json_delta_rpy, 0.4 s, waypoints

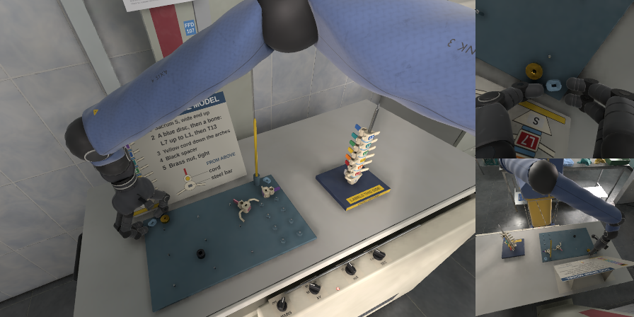R 769 293 12, 0 -1 -100, -39 92 0, 35, tips 0 -30 159, 15 28 160, -15 28 160. Base. Camera 264 183 616, 69 -27 -67, -44 -89 -9

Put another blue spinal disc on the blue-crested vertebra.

{"arm": {"position": {"x": -0.1, "y": -0.2, "z": -3.4}, "rotation": {"roll": 0.0, "pitch": -0.1, "yaw": 0.5}, "thumb": {"thumb_x": 0.0, "thumb_y": 0.3, "thumb_z": -0.3}, "index": {"index_x": 0.0, "index_y": 0.3, "index_z": 0.1}, "middle": {"middle_x": 0.0, "middle_y": 0.5, "middle_z": 0.0}}, "base": {"forward": 0.0, "left": 0.1, "turn_left": 0.0}}
